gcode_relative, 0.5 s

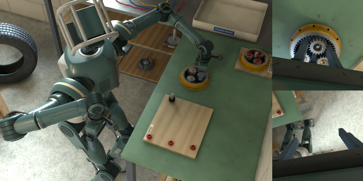R 258 -326 335, 0 0 -100, 0 -100 0, 110. L 451 421 47, 0 1 -100, 20 -98 -1, 48. Base. Camera 730 -944 1500, -29 58 -76, 90 43 -2

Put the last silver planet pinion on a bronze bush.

T2 G91 G1 X0.1 Y0.1 Z-12.0 A0.0 B0.0 C0.0 S37.1
